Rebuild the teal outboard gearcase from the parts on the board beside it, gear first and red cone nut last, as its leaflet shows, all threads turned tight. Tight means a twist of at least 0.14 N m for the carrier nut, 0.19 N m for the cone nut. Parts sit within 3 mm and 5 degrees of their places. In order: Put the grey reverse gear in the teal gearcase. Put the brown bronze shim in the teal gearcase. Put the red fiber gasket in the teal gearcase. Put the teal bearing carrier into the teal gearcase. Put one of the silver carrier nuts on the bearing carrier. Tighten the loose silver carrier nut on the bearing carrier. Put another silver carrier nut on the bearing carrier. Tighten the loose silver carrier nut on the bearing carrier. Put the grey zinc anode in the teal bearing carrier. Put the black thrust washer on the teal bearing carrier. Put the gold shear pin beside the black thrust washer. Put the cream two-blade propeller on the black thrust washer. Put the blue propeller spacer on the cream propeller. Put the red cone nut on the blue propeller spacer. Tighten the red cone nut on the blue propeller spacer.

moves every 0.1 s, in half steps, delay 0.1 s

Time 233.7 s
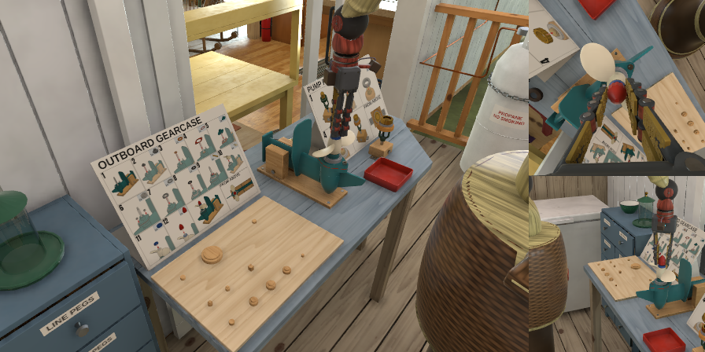C537 R553628481500600500500500400029e586476424

R502498498500614500500
R502498498500616500500
R502498498498616500500
R500498498498614500500
R500498498500614500500
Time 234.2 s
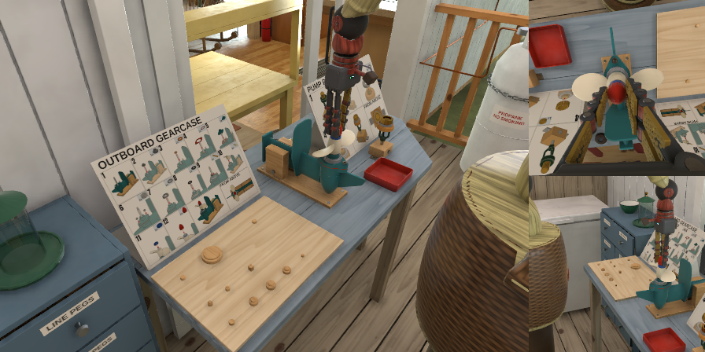C537 R553628481500600500415500448029e586476424

R500498498500614500500
R500498498500616500500
R500498500500616500500
R500498500500614500500
R500498500500614500500
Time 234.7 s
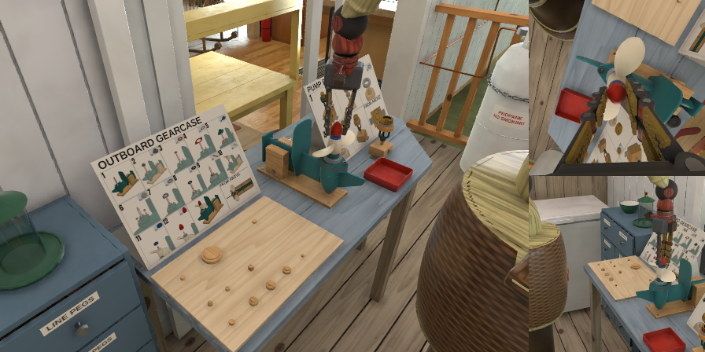C537 R553628480500600500411500545029e586477424

R500498500500614500500
R500498500500616500500
R500498500500616500500
R500498500500614500500
R500498500500614500500
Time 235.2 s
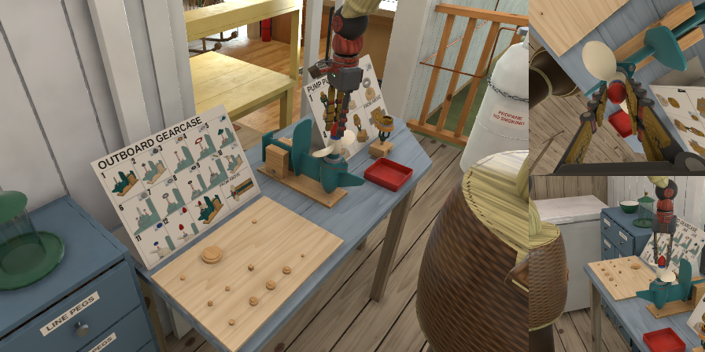C537 R553629480500600500492500600029e586477424

R500498500500614500500
R500498500500616500500
R500498500500608500500
R500498500500570500500
hold
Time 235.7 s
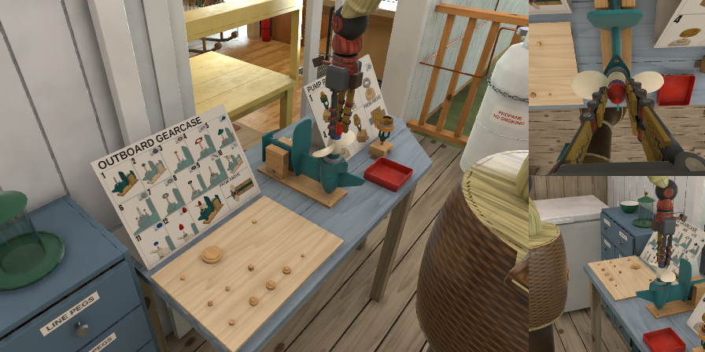C537 R553629480500600500574500568029e586477424

hold
R500498500500500500500
hold
hold
R500498500500500500512
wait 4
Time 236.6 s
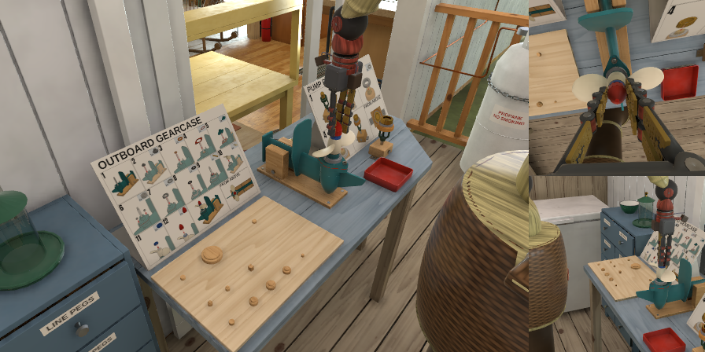C537 R553629480500600500575500566030e585477424

R502496500
hold
hold
R503496497500492500500
R503498497500454500500
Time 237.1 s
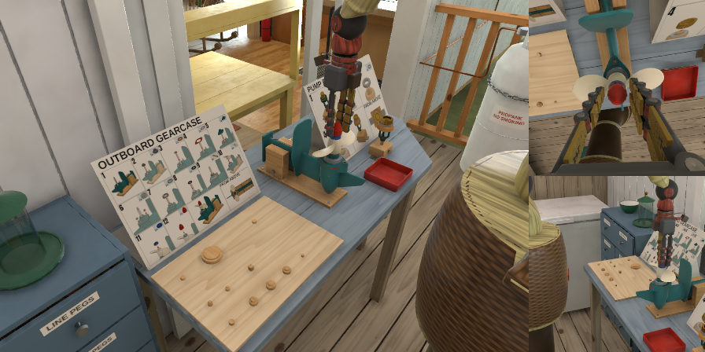C537 R552629481500600500575500566041e585477424

R502498500498412500500
R502498500498390500500
R502496500500386502500
R503496497500384502500
R503496497500384502500
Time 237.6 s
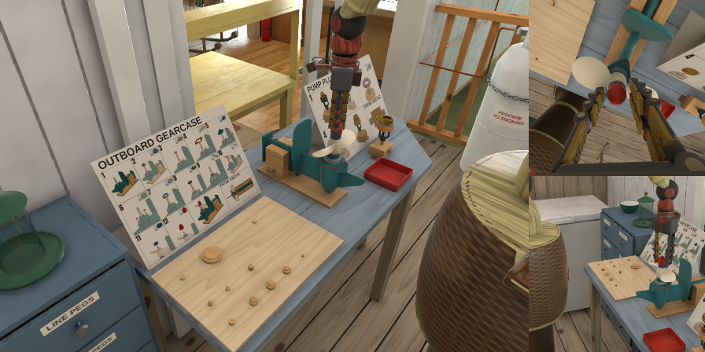C537 R552629481500600500503500600041e586477424

R504498499500384500500
R502498500500386500500
R502496500500386500500
R502496500500384500500
R502496500500384500500
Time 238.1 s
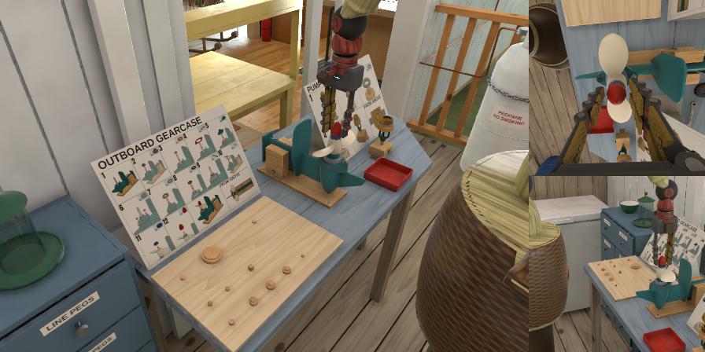C537 R552629481500600500416500554041e586477424

R502498500500386500500
R502498500500386500500
R504498499500384500500
R504496499498384502500
R504496499498386502500
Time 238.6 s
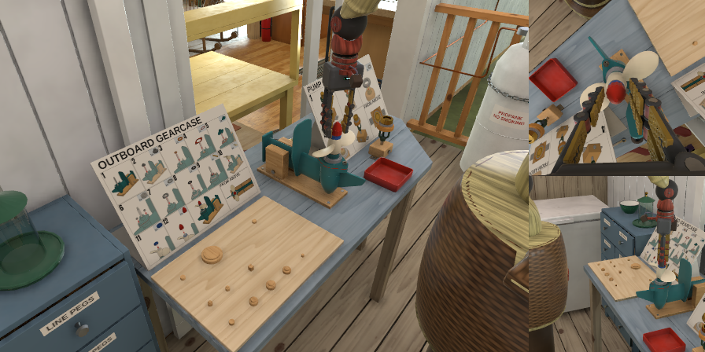C537 R553629481500600500411500455041e586477424

R502496500500386500500
R502498498502384500500
R502496498500384500500
R502496498500386500500
R502496500500386502500
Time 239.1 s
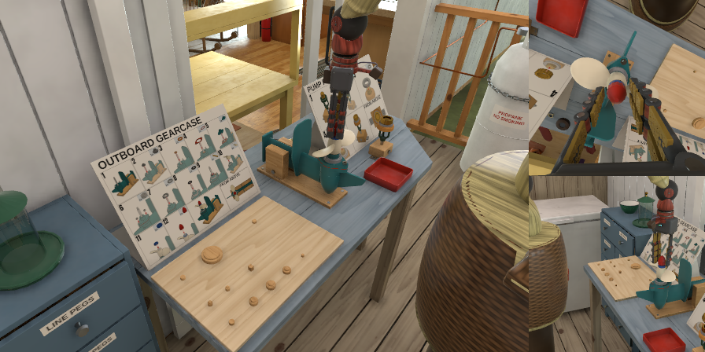C537 R553629480500600500492500400041e586477424

R502498500500384502500
R504498499500384500500
R504496499500386500500
R502496500500386500500
R502496500500386502500
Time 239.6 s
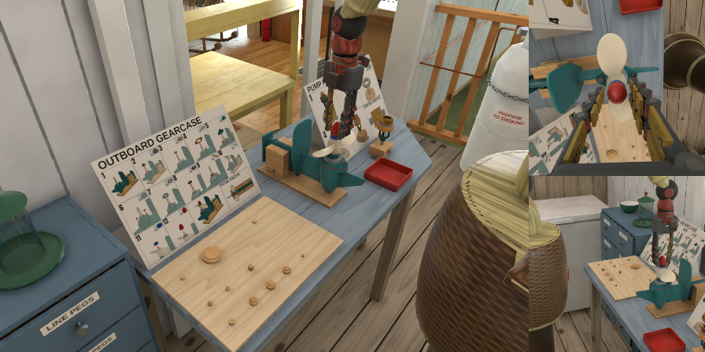C537 R553629481500600500581500441041e586477424

R502498498500384502500
R503496497500392502500
R502496500500430500500
hold
R502498500500496500500
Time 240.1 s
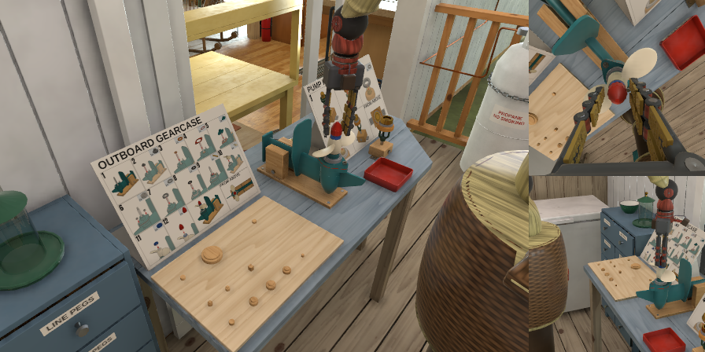C537 R553629481500600500598500520041e586477424

hold
hold
R503496497500502500479
hold
R502496498500502500500
R502498500500502500500
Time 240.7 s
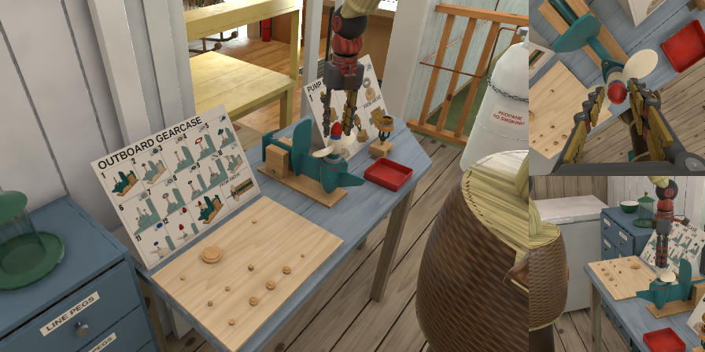C537 R553629480500600500598500519041e586477424

R502498500500504500500
hold
hold
R502496500500510502500
R502496500500548500500
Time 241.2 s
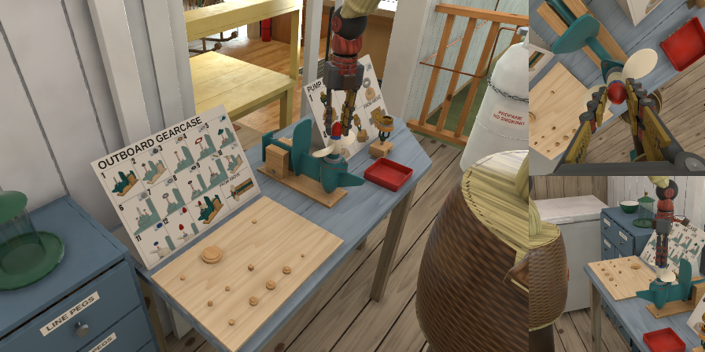C537 R553629480500600500599500517030e586477424

R502496500500588500500
R502496500500610500500
R502496500500614500500
R502496500500614500500
R502496498500614500500
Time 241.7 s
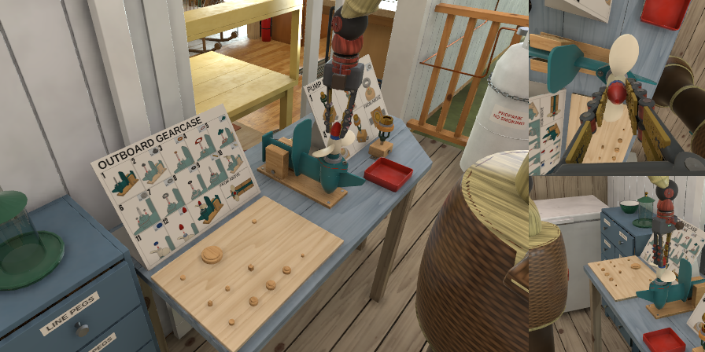C537 R553629481500600500579500439029e586477424

R502496498500614498500
R502496498500614498500
R502496498500614500500
R502496498500616500500
R500496498500616500500
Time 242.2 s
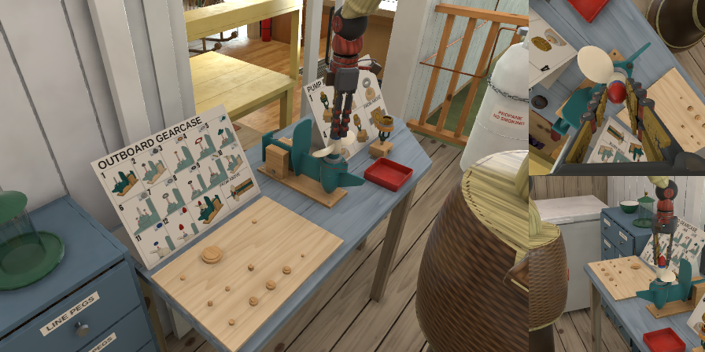C537 R553629481500600500490500401029e586477424

R500496498500614500500
R500496498500614500500
R500496498500614500500
R500496500500614500500
R500496500500616500500
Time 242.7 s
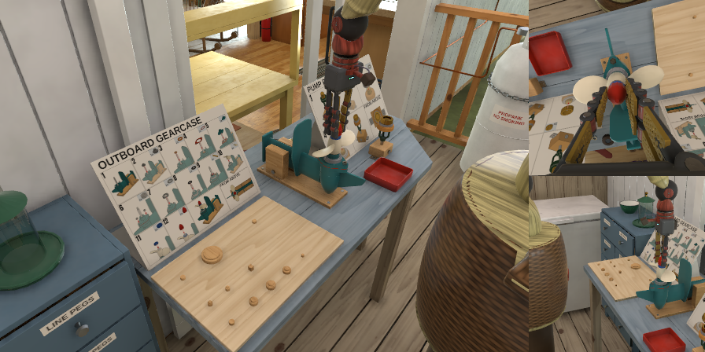C537 R553629480500600500410500456029e586477424

R500496500500616500500
R500496500500614500500
R500496500500614500500
R500496500500614500500
R500496500500616500500
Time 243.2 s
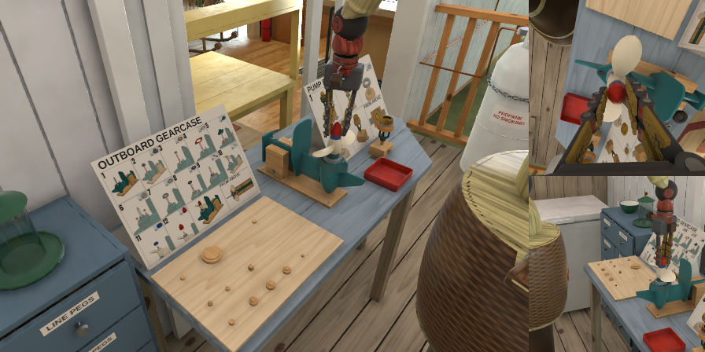C537 R553629480500600500416500554029e586477424

R500496500500616500500
R500496500500614500500
R500496500500614500500
R500496500500614500500
R500496500500616500500
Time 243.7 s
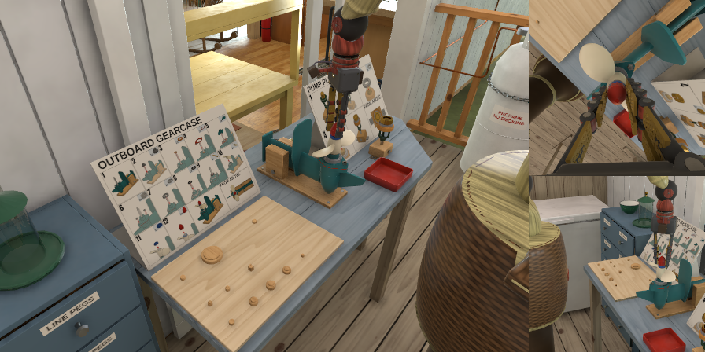C537 R553629480500600500503500600029e586477424

R500496500500616500500
R500496500500608500500
R502496500500568500500
R502496500500528500500
hold
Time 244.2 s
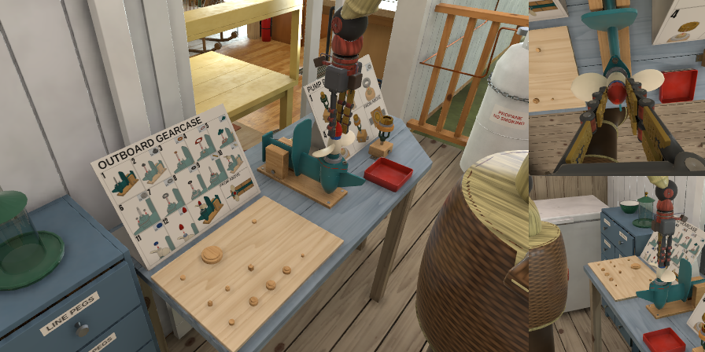C537 R553629480500600500574500567029e585477424

hold
R502496500498498500512
hold
R502496500500500500500
hold
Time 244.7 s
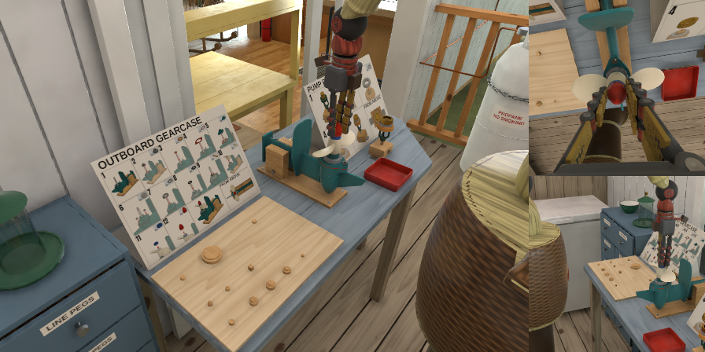C537 R553629480500600500575500566030e585477424

hold
hold
R502498498500492500500
R502496498500454500500
R502496500500412502500
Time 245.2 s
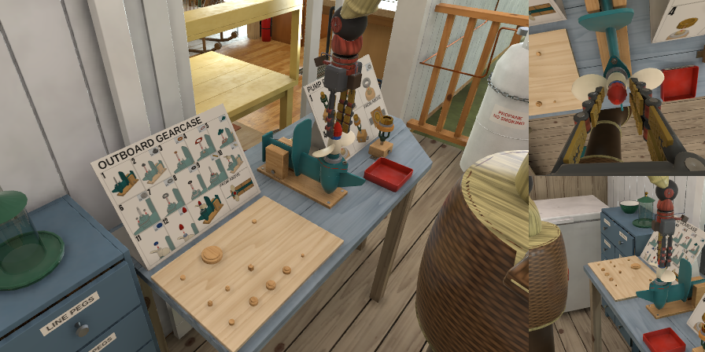C537 R552629480500600500572500570041e585477424

R504496499500390502500
R504498499500386500500
R502498500500384500500
R502498500500384500500
R502496500500386500500
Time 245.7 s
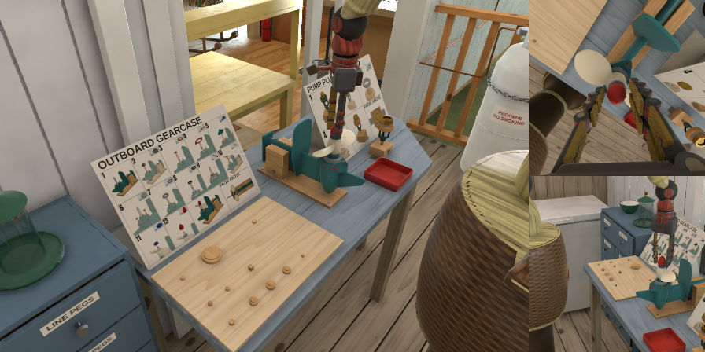C537 R552629481500600500482500598041e586477424

R503496497500386500500
R503496497498384500500
R503496497498384500500
R502496500500386500500
R502498500500386502500
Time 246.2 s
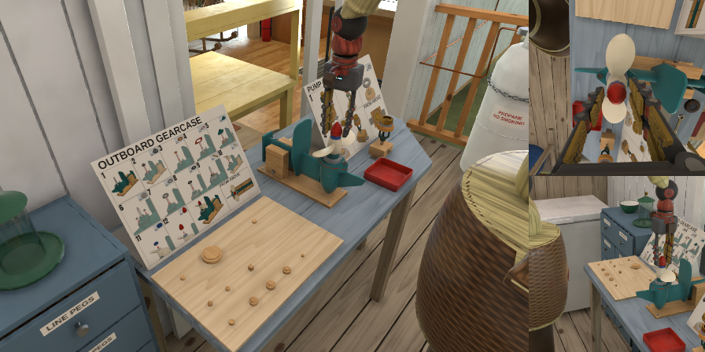C537 R553629480500600500406500535041e586477424

R502498500500386502500
R504498499500384500500
R502496500500384500500
R502496500500384500500
R502496500500386500500
